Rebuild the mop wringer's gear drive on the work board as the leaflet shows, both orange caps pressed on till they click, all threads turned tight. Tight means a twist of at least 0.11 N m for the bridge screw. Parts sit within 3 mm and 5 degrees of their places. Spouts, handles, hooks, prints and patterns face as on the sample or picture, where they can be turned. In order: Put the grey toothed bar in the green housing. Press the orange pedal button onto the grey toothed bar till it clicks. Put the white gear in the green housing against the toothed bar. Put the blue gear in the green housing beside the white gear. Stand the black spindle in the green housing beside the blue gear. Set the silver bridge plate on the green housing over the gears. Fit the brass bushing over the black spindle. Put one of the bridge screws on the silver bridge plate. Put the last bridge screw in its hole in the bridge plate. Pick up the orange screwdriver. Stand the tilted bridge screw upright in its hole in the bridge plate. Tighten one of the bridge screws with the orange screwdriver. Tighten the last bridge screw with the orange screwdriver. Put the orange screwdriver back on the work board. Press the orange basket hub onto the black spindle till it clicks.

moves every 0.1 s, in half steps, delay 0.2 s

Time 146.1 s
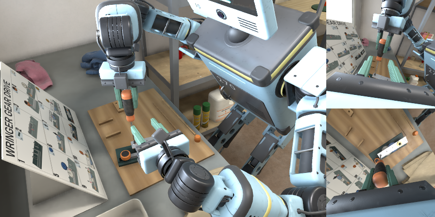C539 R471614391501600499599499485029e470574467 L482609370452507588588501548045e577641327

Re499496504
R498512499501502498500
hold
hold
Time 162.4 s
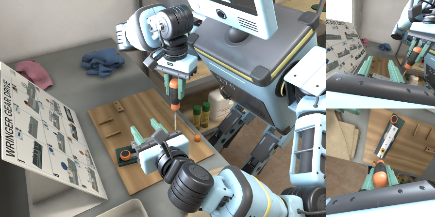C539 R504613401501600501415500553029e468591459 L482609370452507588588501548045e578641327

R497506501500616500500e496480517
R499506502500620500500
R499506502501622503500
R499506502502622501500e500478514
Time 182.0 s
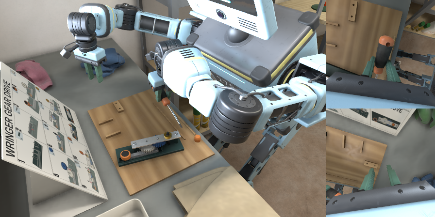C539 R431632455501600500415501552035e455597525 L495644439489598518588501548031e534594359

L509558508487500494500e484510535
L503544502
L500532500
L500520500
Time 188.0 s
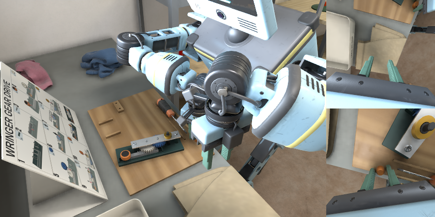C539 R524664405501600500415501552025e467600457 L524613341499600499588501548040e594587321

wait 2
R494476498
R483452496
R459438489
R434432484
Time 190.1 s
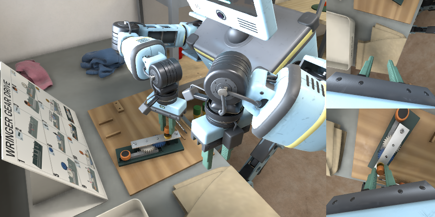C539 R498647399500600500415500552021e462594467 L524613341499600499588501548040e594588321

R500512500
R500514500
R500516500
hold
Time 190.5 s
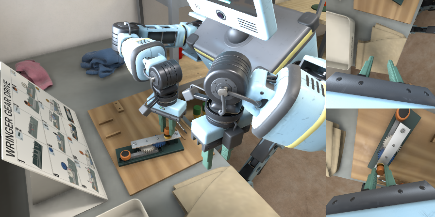C539 R498648399500600500415500552021e462595467 L524613341499600499588501548040e594588321

hold
R498510499
R498516499
R498524499
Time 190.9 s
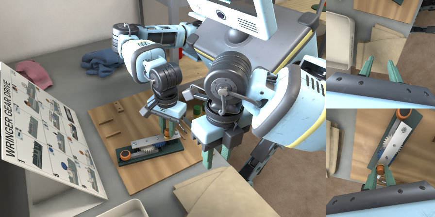C539 R498650399500600500415500552021e462596467 L524613341499600499588501548040e594588321

R498530499
hold
R499530502
hold
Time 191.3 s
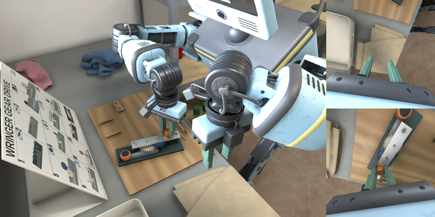C539 R498650399500600499415500552021e462596467 L525613342499600499588501548040e594588321

hold
R499520502
R499510502
R500506500
R500502500503500499510
R500500500500500500506
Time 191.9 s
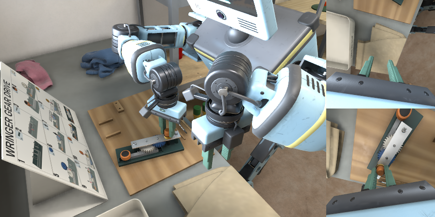C539 R498650399500600500415501552021e462596467 L524613341499600499588501548040e594588321

R500500500500500500500
hold
hold
hold
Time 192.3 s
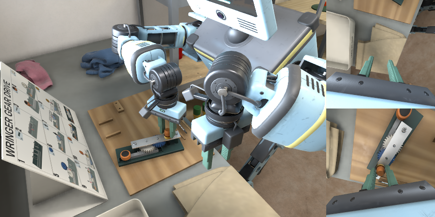C539 R498650399501600500415500553027e462596467 L524613341499600499588501548040e594588321

R500488500
R500478500
R500472500e504480501
R500476500
R502486501
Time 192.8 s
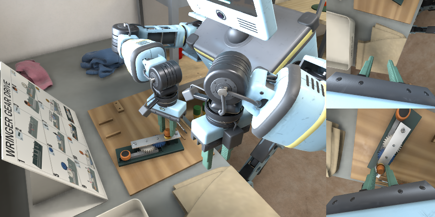C539 R498648399501600500415500552027e462595467 L524613341499600499588501548040e594588321

hold
hold
R498500499500500500473
hold
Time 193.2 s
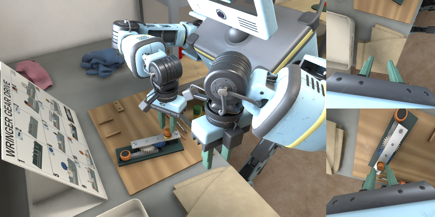C539 R498644399501600500415500552027e462593467 L524613341499600499588501548040e594587321

R500500500
hold
hold
R500506500
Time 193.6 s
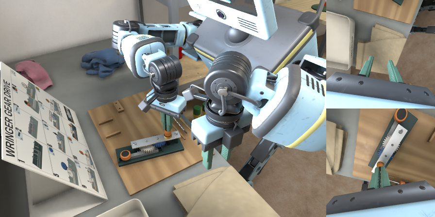C539 R498644399501600500415500553000e462593467 L524613341499600499588501548040e594587321

R500512500
R500510500
hold
hold
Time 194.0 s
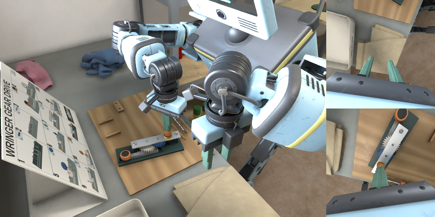C539 R498645399501600500415500552000e462593467 L524613341499600499588501548040e594587321

R500516500
R500526500
R497534501
R497542501
R497544501
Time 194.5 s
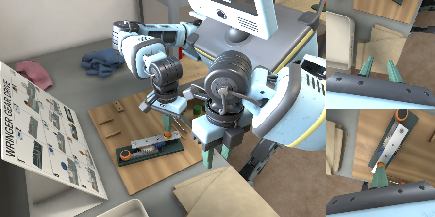C539 R498645399500600500415500553000e462594467 L525613342499600499588501548040e594587321

hold
hold
R497520501
R499496502e503490499
R500476500
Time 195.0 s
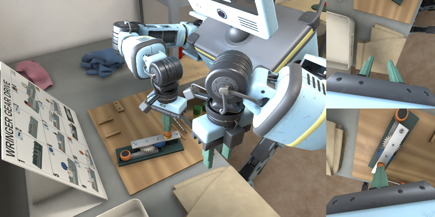C539 R498646399500600499415501553000e462594467 L525613342499600499588501548040e594587321

R500458500500500500540
R496444509500500500540
R492436519500500500540
R480434533500500500534
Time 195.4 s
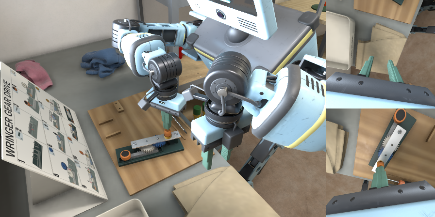C539 R498642399501600501415500553000e463591467 L524613341499600499588501548040e594587321

R475438544e490468547
R474440550e489468555
R475444551500500500500
R479456539
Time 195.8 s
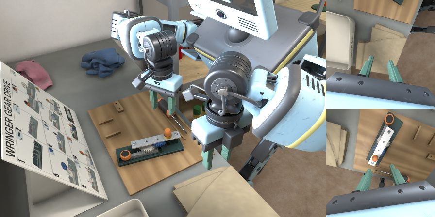C539 R494627405501600500415500553050e462585474 L524613341499600499588501548040e594587321

R485472526
R494488513
hold
hold
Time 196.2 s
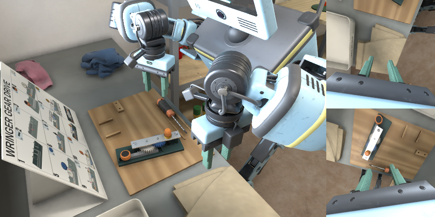C539 R490618413501600500415500553050e460581482 L524613342499600499588501548040e594587321

hold
hold
hold
hold
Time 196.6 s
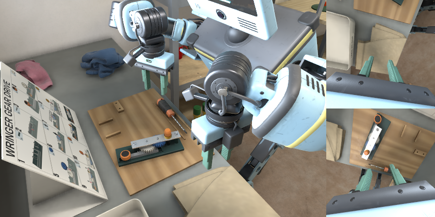C539 R490617414501600500415500553050e460581483 L524613341499600499588501548040e594587321

hold
hold
hold
hold
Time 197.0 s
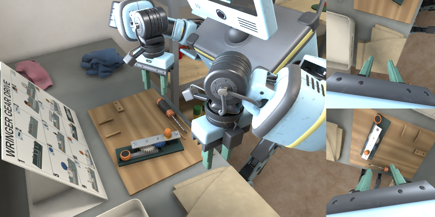C539 R490618414501600500415500553050e460581483 L524613341499600499588501548040e594587321

done
